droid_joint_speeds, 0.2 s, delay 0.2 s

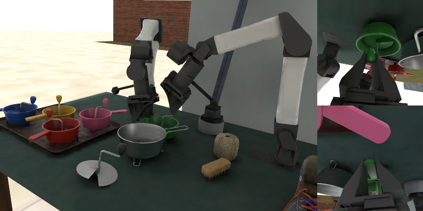R joints 33 -24 139 54 79 -72, 227 -202 49, 5 27 -96, -96 -26 -12, 22. L joints 73 4 108 36 89 -1, 168 -65 102, 13 -52 -85, 96 27 -1, 19. Camera 881 438 402, -74 -60 -31, -64 76 6

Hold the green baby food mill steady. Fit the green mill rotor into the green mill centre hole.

[0.00, 0.00, 0.00, 0.00, 0.00, 0.00, 0.84, 0.00, 0.01, -0.01, 0.04, -0.01, 0.00, 0.88]
